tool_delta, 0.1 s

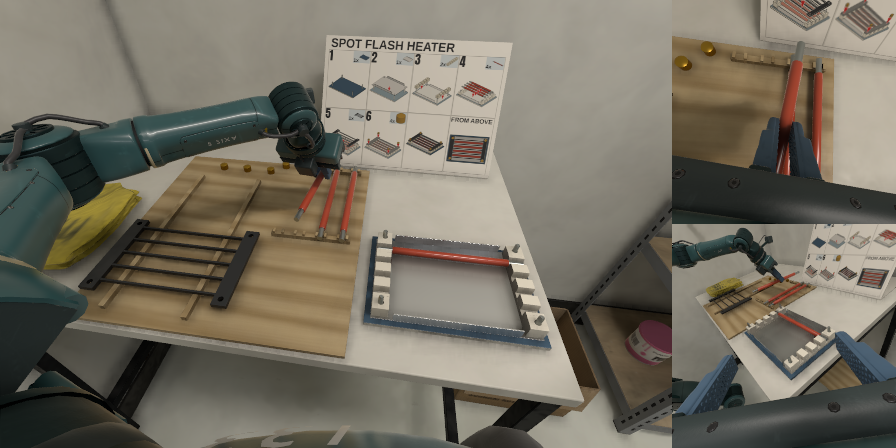R 395 275 180, -70 31 65, 68 0 73, 110. L -29 385 571, 16 85 50, 96 -2 -28, 13. Base. Camera 471, 0 68 73, 100 0 0

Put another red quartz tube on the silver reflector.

R500500500 L488535493490500517496
